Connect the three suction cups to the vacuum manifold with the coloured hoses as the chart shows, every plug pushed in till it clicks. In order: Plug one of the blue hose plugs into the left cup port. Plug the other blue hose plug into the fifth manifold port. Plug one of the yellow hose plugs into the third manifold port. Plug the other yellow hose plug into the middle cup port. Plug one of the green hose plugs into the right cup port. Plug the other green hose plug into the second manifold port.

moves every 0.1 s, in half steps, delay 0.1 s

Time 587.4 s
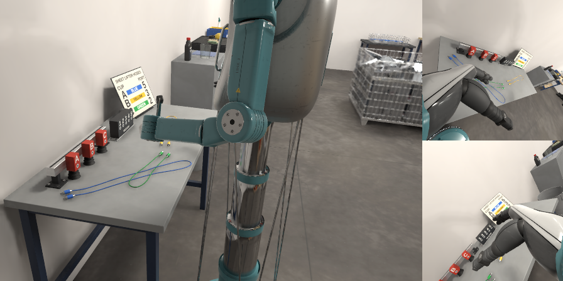C523 R518602657407520469469505595096t515488623i521606624m504606625e599538616 L465603520549527583584461463096t515512623i521394624m504394625e519561432

hold
B500500503
B501499512
B502498524
B503497535
B503497545
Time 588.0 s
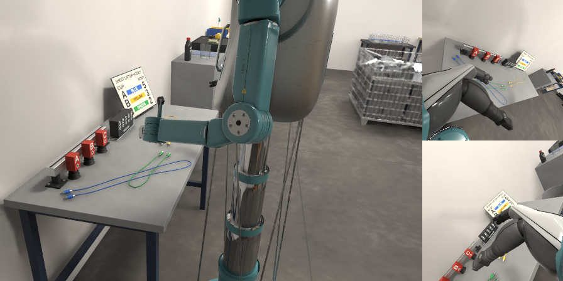C523 R511602656409520464465505593096t515488623i521606624m504606625e595538619 L464603517545527585586461468096t515512623i521394624m504394625e522561432

B504496554
B505495562
B505495568
B505495572
B506495574
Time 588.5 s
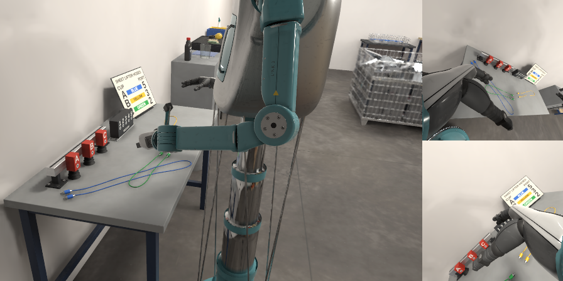C523 R477602647419520444444505583096t515488623i521606624m504606625e569538630 L464603501524528593591461489096t515512623i521394624m504394625e540561432

B506495574
B506495573
B505495570
B505495565
B505495558
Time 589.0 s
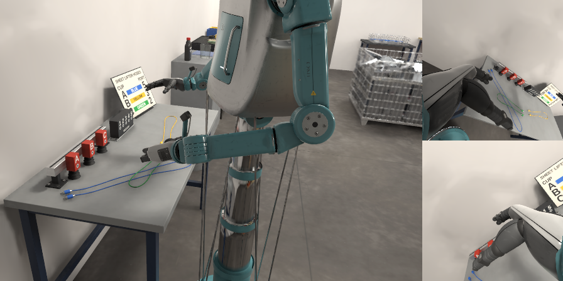C523 R441602627438520424423505564096t515488623i521606624m504606625e533538636 L469603483496527596591461515096t515512623i521394624m504394625e561561438

B504496550
B503497540
B502498530
B501499518
B500500507
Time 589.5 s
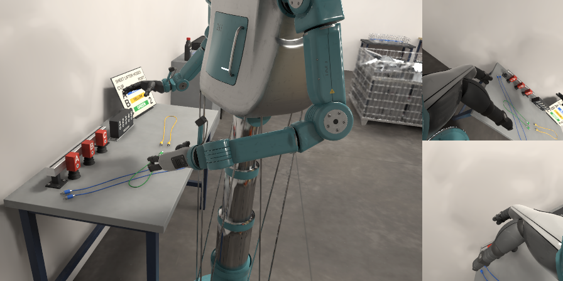C523 R423602611452520415414505550096t515488623i521606624m504606625e510538635 L474603473481527594587461529096t515512623i521394624m504394625e573561444

hold
hold
hold
hold
R474510485498504489500t500505501i500495501m500494500 L498486484484494502500t500495501i500505501m500506500
R447520472497510476500t500511501i500489501m500489500 L498474470469488503500t500489501i500511501m500511500
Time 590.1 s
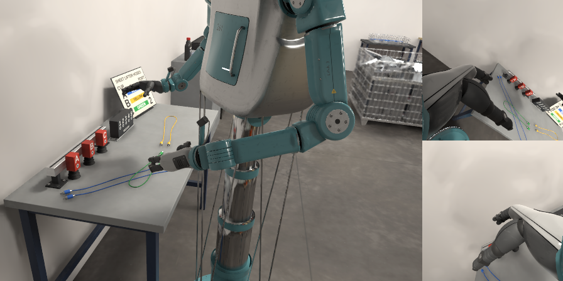C523 R422602610452520415413505550096t515488623i521606624m504606625e509538634 L475603473481527594587461529096t515512623i521394624m504394625e574561445

R424526459495514468500t500511501i500487501m500488500 L498468463463486504500t500489501i500513501m500512500
R411532450493514459500t500512500i500489500m500488500 L497466462463486504500t500488500i500511500m500512500
R404530438495514451500t500512500i500489500m500488500 L497466462463486504500t500488500i500511500m500512500
R408526426496514445500t500512500i500489500m500488500 L496468463463484504500t500488500i500511500m500512500
R419516412499512437500t500512500i500489500m500488500 L497468464463484504500t500488500i500511500m500512500
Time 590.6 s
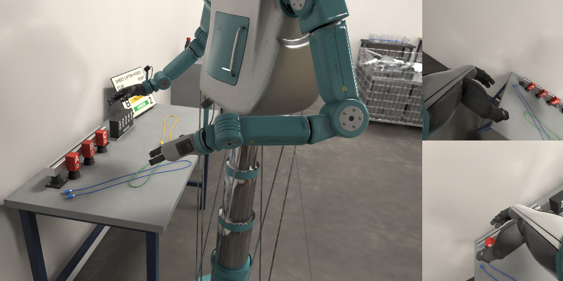C523 R402610598451531419426533558068t515505624i521588626m504589625e498541631 L474596463469554578583476550068t515495624i521412626m504411625e582558443

R435506406504508430500t500511500i500489500m500488500 L497468464462486503500t500489500i500511500m500512500
R459492407512504428500t500510500i500489500m500488500e404494464 L497470464462486503500t500490500i500511500m500512500
R477480412521500430500t500509500i500494500m500495500e401488457 L497470464463484504500t500491500i500506500m500505500
R495468429534498439500t500503500i500496500m500496500 L497470464463486504500t500497500i500504500m500504500
R505462443546494449500t500503500 L497470464462486503500t500497500
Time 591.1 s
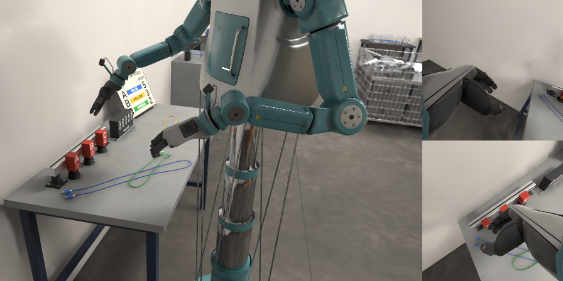C523 R388611574473560425461565566035t515521625i521571626m504571625e474542622 L472588452457575550575499566035t515479625i521429626m504429625e584560453

R502462461559494470500t500504499i500495499m500497499 L496470466462486503500t500496499i500505499m500503499
R492466473568494492500t500502500i500499500m500499500 L496472466463484504500t500499500i500501500m500501500
R478476476565490517500 L496472466463484504500e494504527
R465482469558486536500t500499500 L496472466462486503500t500501500m500499500e496502514
R461484454547480548500i500501500 L496472466462486503500i500499500e495502504
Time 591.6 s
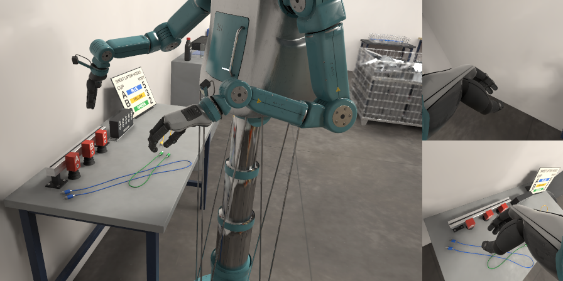C523 R387603565488593465468530590029t515525624i521568626m504569625e457541605 L471581442450585516565525571029t515476624i521432626m504431625e583562462

R463484441538474555500 L495474468463486504500e495502497
R470484429528470552500 L495474468463486504500e494502494
R480482426519468547500 L496478471468488505500e492504504
R486484435513472538500 L497486483482492502500
R490488450508478527500 L499496494493498500500
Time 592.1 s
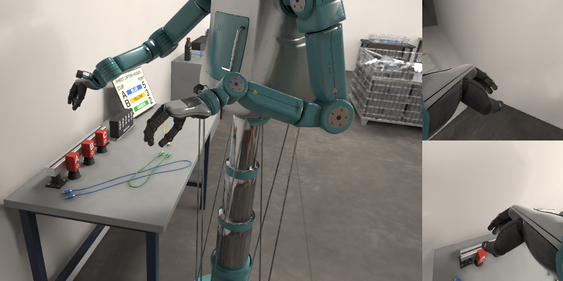C523 R377598550451586487446481582030t515524624i521569626m504569625e455545594 L470574431447583481555550566030t515476624i521431626m504431625e581563463

R496494471504488515500 L500498500
hold
hold
hold
hold
hold
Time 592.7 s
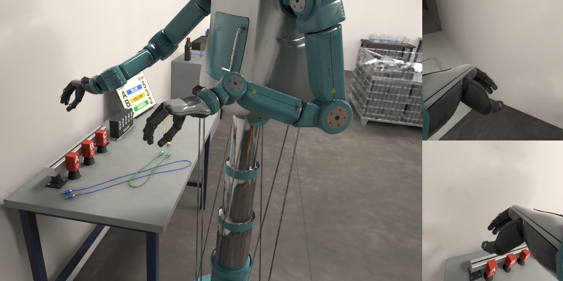C523 R375596543442580485441471575030t515524624i521569626m504569625e456546591 L470573431447582478555553565030t515476624i521431626m504431625e581563463

R500502500 L500502500
R500508500e506512499 L500508500e499506502
R500516500e514528497 L500516500e499516502
R500524500e517540497 L500524500e500524500
R500530500e515546496 L500532500e500532500
R500538500e516554494 L500538500e500538500
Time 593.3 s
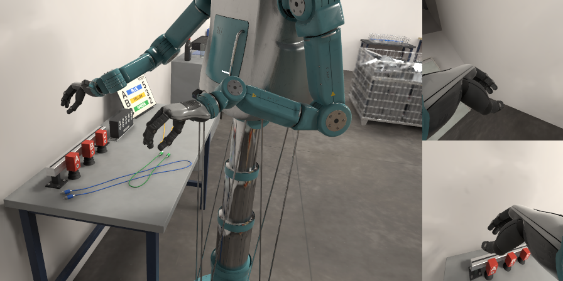C523 R375599543442580485441471575030t515524624i521569626m504569625e458551590 L470577431447582478555552565030t515476624i521431626m504431625e581566463

R500544500e517558492 L500544500e499542502
R500552500e518558491 L500552500e501542503
R500552500e517556490 L500554500e501542503
R499546502e512552493 L501546498e499542502
R500542500e509550497 L500540500e500542500
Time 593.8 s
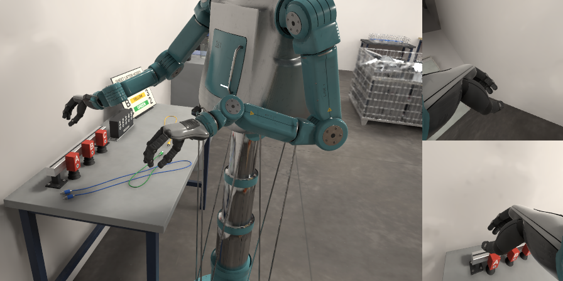C523 R375611544442580485441471575030t515524624i521569626m504569625e462566588 L470589431447582478555553565030t515476624i521431626m504431625e581577464

R500542500e509550497 L500540500e498542499
R500542500e511550495 L500542500e498542499
R500542500e509550494 L500544500e500542500
R501544498e509550494 L500544500e499542502
R501544498e508550496 L500542500e498542499
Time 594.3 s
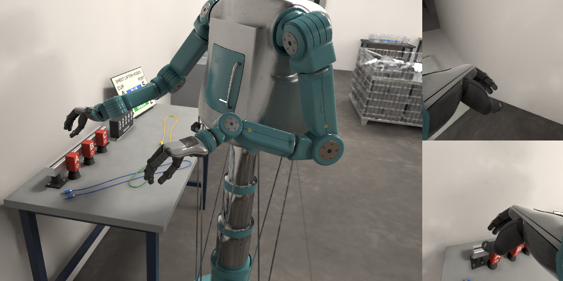C523 R375623544442580485441471575030t515524624i521569626m504569625e465579586 L470600431447582478555553565030t515476624i521431626m504431625e581588464

R500544500e508550496 L500544500e498542499
R500542500e508550496 L500542500e498542499
R500544500e508550496 L500544500e499542502
R500542500e508548496 L500542500e497542501
R499540502e508548496 L500540500e498542499
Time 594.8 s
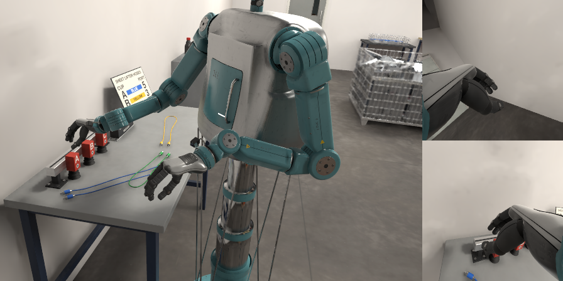C523 R375635543442580485441471575030t515524624i521569626m504569625e467593585 L470612431447582478555553565030t515476624i521431626m504431625e581599464

R500542500e508548496 L500542500e498542499
R500546500e509550494 L500546500e499542502
R500542500e508550496 L500544500e500542500
R500542500e508548496 L500542500e498542499
R500542500e507548493 L500542500e498542499
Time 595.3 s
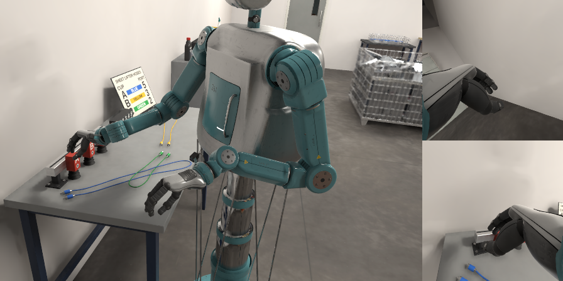C523 R375646544442580485441471575030t515524624i521569626m504569625e469606584 L470624431447582478555553565030t515476624i521431626m504431625e581611464

R500544500e507548493 L500542500e499542502
R500542500e509548494 L500542500e499542502
R500544500e509548494 L500542500e500542500
R500540500e509548494 L500540500e498542499
R501542498e510550492 L500542500e500542500
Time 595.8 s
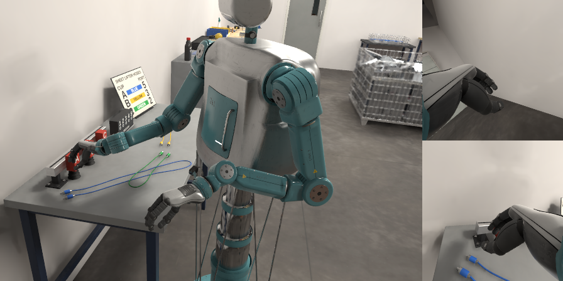C523 R375658544442580485441471575030t515524624i521569626m504569625e471619582 L470635431447582478555553565030t515476624i521431626m504431625e581622464

R500542500e510550492 L500544500e500542500
R500542500e511550491 L500544500e500542500
R500540500e512550489 L500540500e501540491
R500536500e512550489 L500536500e501540484
R500528500e511550491 L500530500e500540486
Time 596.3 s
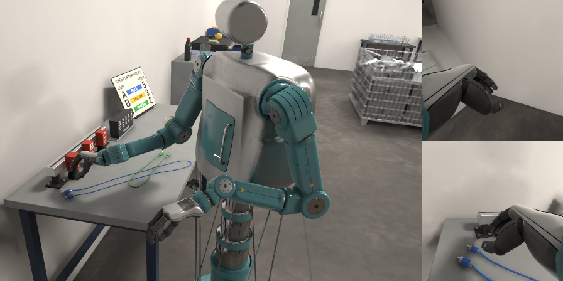C523 R375669543442580485441471575030t515524624i521569626m504569625e474632579 L470646431447582478555552565030t515476624i521431626m504431625e581633464

R500522500e512538489 L500520500e499530494
R500514500e513522485 L500512500e498514499
Re512508486 Le500504500
hold
hold
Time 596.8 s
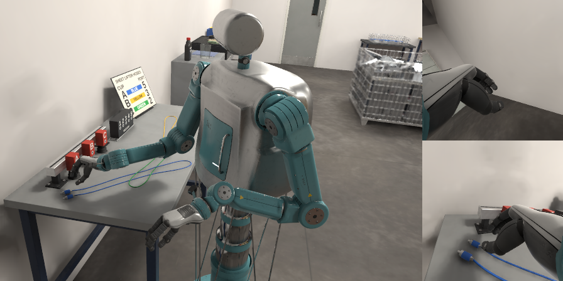C523 R375673543442580485441471575030t515524624i521569626m504569625e477641576 L470651431447582478555553565030t515476624i521431626m504431625e581639462

R498502499501500498500i500499500m500499500
R492506497503500485500t500502500i500498500e472490503
R482510495508500470500t501510498i500493498m500496499e448480494
R473514494513500456500t500501500i500498500m500499500e432470471
R470518492514500447500t501508498i500494499m500496499e423460453
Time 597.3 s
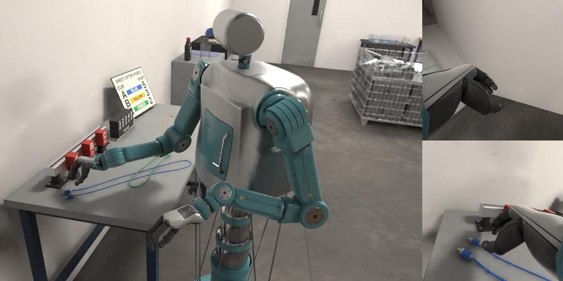C523 R374675543451586488438475574025t515527624i521566625m504567625e471639575 L470651431447582478555553565030t515476624i521431626m504431625e581639462

R469520489514500444500t499497501i500502501m500501500e413446451
R471520490511500447500e412434448
R477524494509500458500e431440451
R486528496506500473500e454452457
R494530498503500488500t500499500
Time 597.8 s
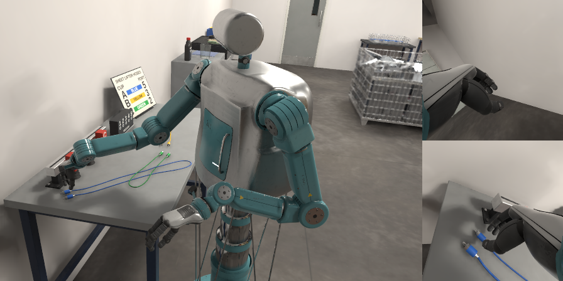C523 R368681541494600499431497573024t515528624i521566625m504567625e450624562 L470651431447582478555553565030t515476624i521431626m504431625e581639462

R498528499
R499520502
hold
R500504500i500501500
hold
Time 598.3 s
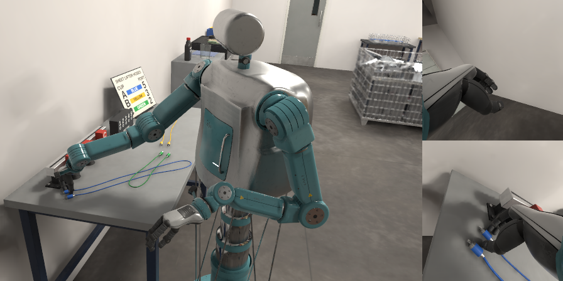C523 R367686541500600500431500573025t514526624i521566625m504567625e447620558 L470651431447582478555553565030t515476624i521431626m504431625e581639462

hold
R503502499500512500500t501504500i500495500m500496500
R504500501500522500500
R503502499500518500500t501504500i500495500m500496500
R502504501t500504500i500495500m500496500
Ri500495500m500496500
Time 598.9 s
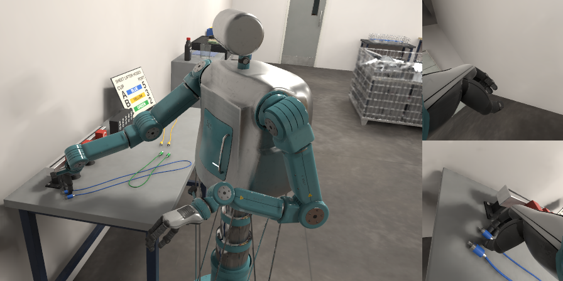C523 R367686541500600500440500580017t515530624i521561625m504563625e445618555 L470651431447582478555553565030t515476624i521431626m504431625e581639462

R500506500t500503500i500494500m500496500
Rt500499500i500499499m500495500
Rm500495500
Rm500495500
Rm500495500
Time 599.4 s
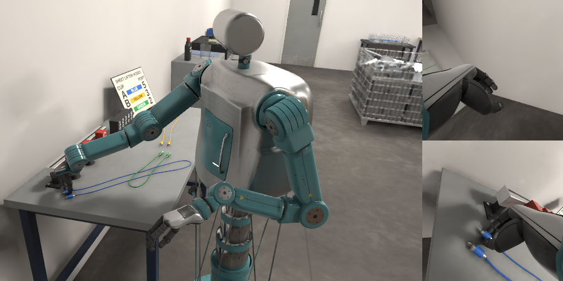C523 R367686541499600500440500580011t515532624i521559625m504556625e445617554 L470651431447582478555553565030t515476624i521431626m504431625e581639462

Rt501503499i500498499m500500499
Rt501511497i499493498m500499499
Rt502519494i499489496m500497497
R503492502498502499500t502519494m500495497
R507466507497504498500i500489496
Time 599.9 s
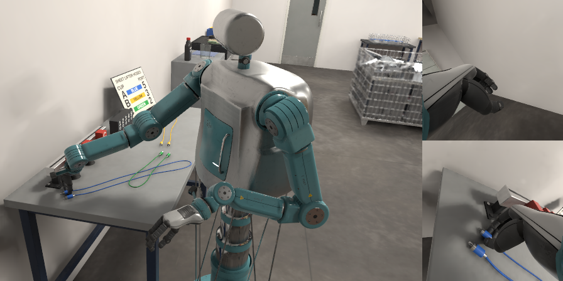C523 R368686541500600500440500580008t515534623i521558625m504555625e445617554 L470651431447582478555553565030t515476624i521431626m504431625e581639462

R519452518488514499500m501494498
R543460536476528496500i499488496
R560472550464540493500
R568476560460546492500
R571482562459548489500
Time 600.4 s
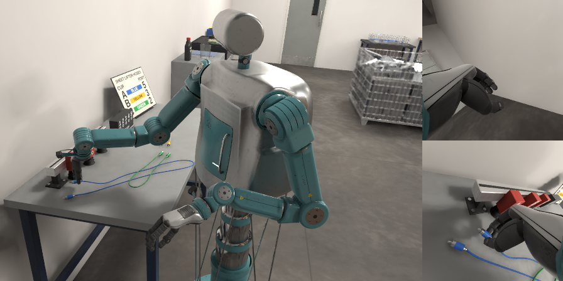C523 R377676548501598479460519589007t515534624i521558625m504555625e452627566 L470651431447582478555552565030t515476624i521431626m504431625e581639462

R571490562458546484500
R567496557459542482500t502519494m500493497
R562498551465538481500e539520528
R551500542471532483500e530512535
R540500534477524487500i499487495e522508532
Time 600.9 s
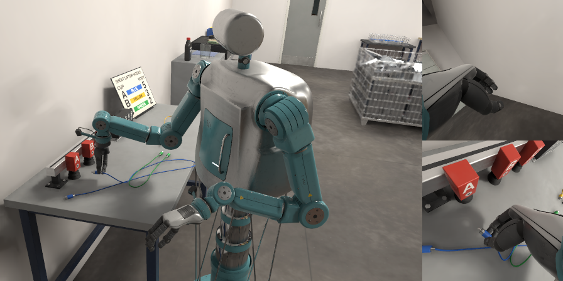C523 R395674562498584446499554584007t515534624i521558625m504555625e466636576 L470651431447582478555553565030t515476624i521431626m504431625e581639462

R526500522484516492500
R512500511
hold
hold
hold
R478500504500504500500
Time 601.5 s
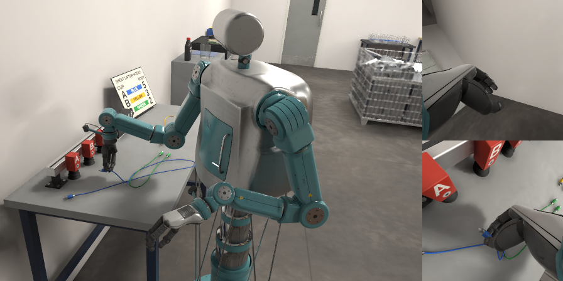C523 R399673565497579439510561578007t515534624i520558625m504555625e469637580 L470651431447582478555552565030t515476624i521431626m504431625e581639462

R454500510501508503500
R438500514501510506500
R432500515500510507500
R436500513501508506500
R444500511502506504500
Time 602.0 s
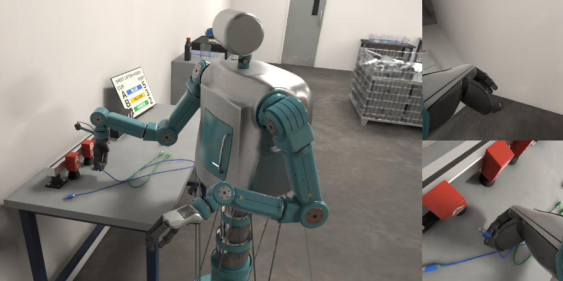C523 R387674568491579439514562578007t515534624i520558625m504555625e461633579 L470651431447582478555553565030t515476624i521431626m504431625e581639462

R457500507501504503500
R468498508
R481500504
R487500501
R489500502500502500500
